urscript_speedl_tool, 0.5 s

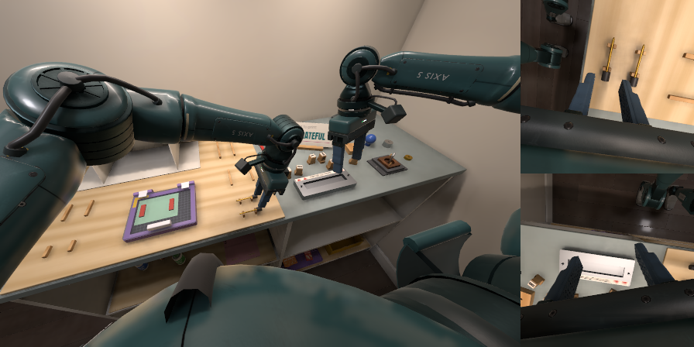R 222 291 332, 16 96 -21, -80 0 -60, 72. L 0 401 300, -25 96 -8, -28 1 96, 34. Base. Camera 1341, 0 71 70, 100 0 0

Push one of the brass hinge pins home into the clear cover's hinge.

speedl(in_tool([0.021, -0.046, -0.002, -0.09, -0.01, 0.26]), a=5) # right
rq_move(87) # right
speedl(in_tool([-0.014, 0.000, 0.034, 0.00, 0.01, 0.00]), a=5) # left
rq_move(176) # left
set_base([0.000, 0.000, 0.000])
